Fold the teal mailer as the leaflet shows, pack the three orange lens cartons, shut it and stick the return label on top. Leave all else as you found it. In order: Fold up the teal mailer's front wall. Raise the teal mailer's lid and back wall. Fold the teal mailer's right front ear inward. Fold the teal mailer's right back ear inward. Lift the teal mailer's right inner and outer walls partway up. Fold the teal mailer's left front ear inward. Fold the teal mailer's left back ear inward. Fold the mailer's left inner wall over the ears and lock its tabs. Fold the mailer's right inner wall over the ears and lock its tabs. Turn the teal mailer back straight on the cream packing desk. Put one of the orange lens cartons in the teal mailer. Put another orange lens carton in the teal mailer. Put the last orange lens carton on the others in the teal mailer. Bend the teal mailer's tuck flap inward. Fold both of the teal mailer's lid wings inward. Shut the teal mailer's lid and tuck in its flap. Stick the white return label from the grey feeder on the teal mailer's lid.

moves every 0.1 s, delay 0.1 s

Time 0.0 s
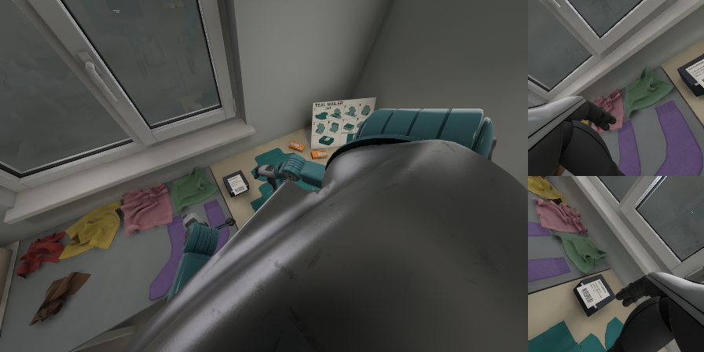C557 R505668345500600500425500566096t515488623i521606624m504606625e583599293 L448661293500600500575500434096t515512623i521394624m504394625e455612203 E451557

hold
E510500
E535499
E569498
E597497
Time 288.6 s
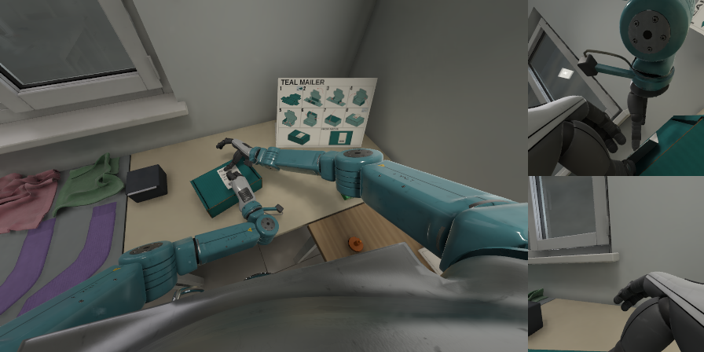C556 R461637362420560492467468589086t516495624i522597625m504596625e555583304 L476638333456561566534579449022t515474624i521437625m504437625e445602258 E487556

L511494488497499498500
Rt489506500 L502486500494497496500t500498500
Rt489508500 L492482514493497495500
Rt488509500 L483488525495498496500
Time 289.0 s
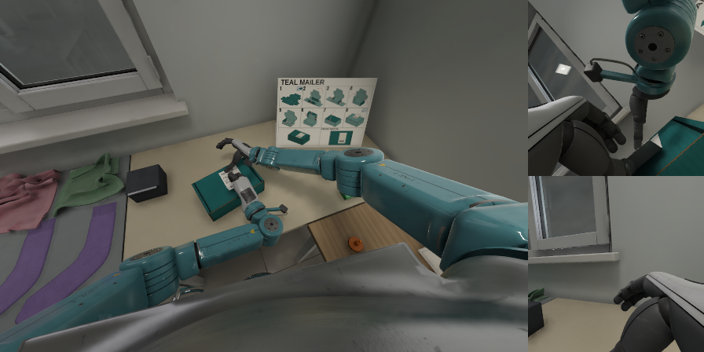C556 R461637362420560491467469589090t516492624i522597625m504596625e555583305 L477634333457567560539574445021t514473625i521437625m504437625e445603257 E487556

Rt488510500 L478499531t501497499
L478509529499499499500t501497499
Rt489507499 L482513523
Rt490502499 L490514513e501496506
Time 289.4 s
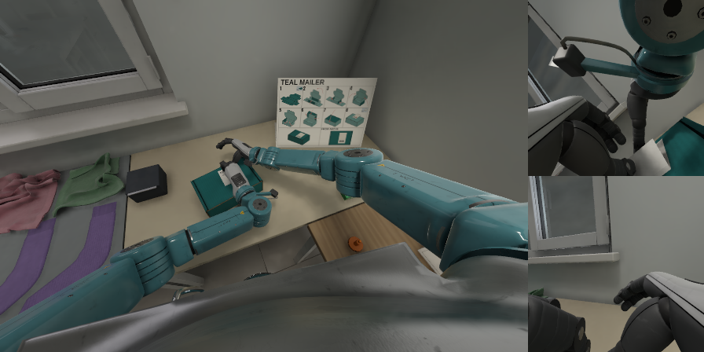C556 R461638362420560492467468589077t514504625i522597625m504596625e555583304 L469637343457570558542572444021t516473625i521437625m504437625e443601260 E487556

Rt491498499 L497513505t499497499e502497505
Rt491496499 L503510497e504500501
Rt491494498 L507506491t499503501
Rt491493498 L509504487
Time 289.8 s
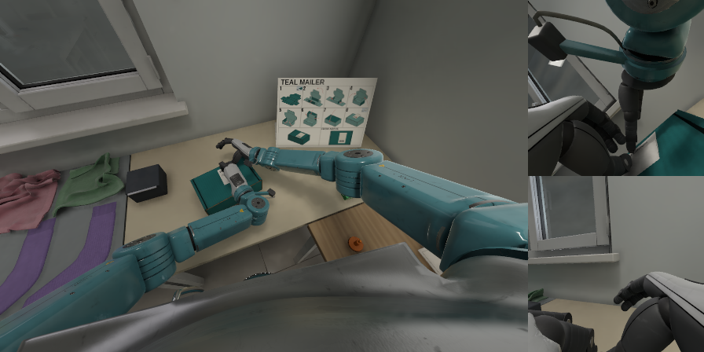C556 R461637362420559492467468589078t514504625i522597625m504596625e555583304 L470640343458569558542572444013t516464622i521436626m504437625e444600261 E487556

Rt492492498 L510503486t499508502
L511503485t499511503
Rt492495499 L512504485t499514503
L513504485t499517504
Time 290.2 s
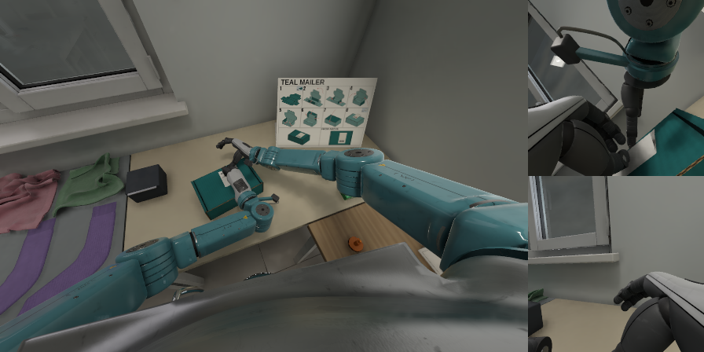C556 R462637362420560492467468589089t516493623i522597625m504596625e555582305 L473640338457569558541572445008t515460621i521436625m504437625e445602259 E487556

R501504500t491502500 L513501485t499520504
R502495501t490507500 L510493487t499522504
R507484504t490510501 L505483489t500524504
R521476508t494508500 L491477486498502500500
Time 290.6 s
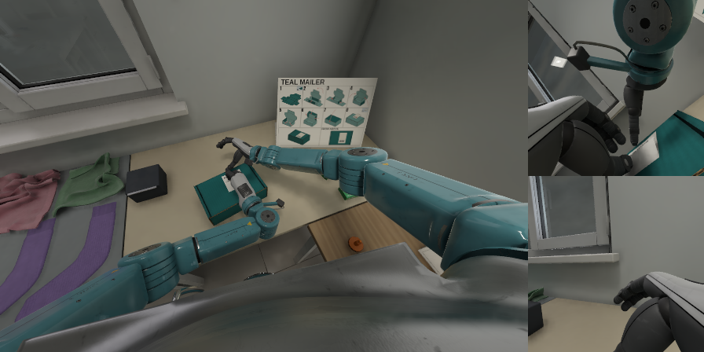C556 R463634362421560492467468589086t508496623i522597625m504596625e559582305 L476636333458569558541572444023t515474625i521436625m504437625e444603257 E487556

R536474511t505502501 L479475480498503499500
R545476513t508500501 L468477474498504499500t499502500e453508475
R548479514 L462481471497505499500t499497500e452510461
R550480514 L458482469497506499500t498494500e449504461
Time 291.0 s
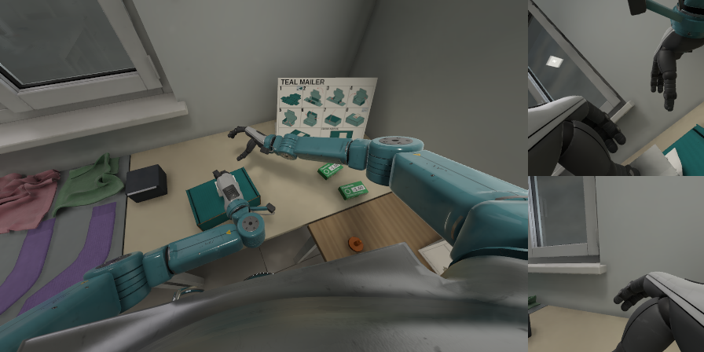C556 R480624367421560493467467589084t514498624i522597625m504596625e576574308 L465627323463573558539569439031t516483626i521436625m504437625e426606248 E487556

R549481513 L457482469498506499500t498493500e447494468
R540485510t501500500 L458483469498505499500t499493499e447486472
R528489507 L461483471497505499500t499493499
R514494504 L469486477498504499500t500492499
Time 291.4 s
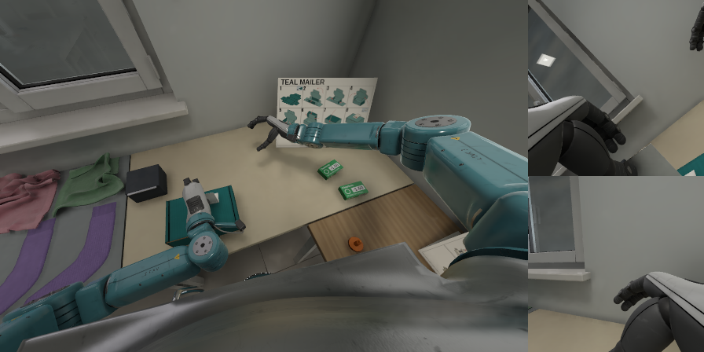C556 R497618372420560493467467589084t515498624i522597625m504596625e586564309 L448620311469576558535565433025t514477625i521436625m504437625e404601235 E487556

L478490484499503499500t500493499
L489495492t501493499
R500501500
Lt501495499
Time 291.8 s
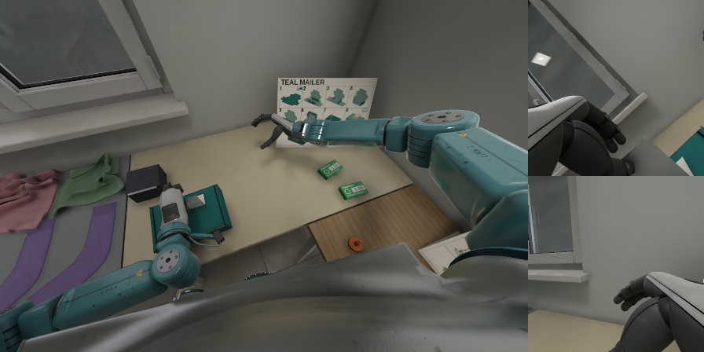C556 R498617372420560493467467589084t515498624i522597625m504596625e587563309 L442618306472576558534564431020t515471625i521436625m504437625e397597231 E487556

hold
Lt500497499
hold
Lt500498499
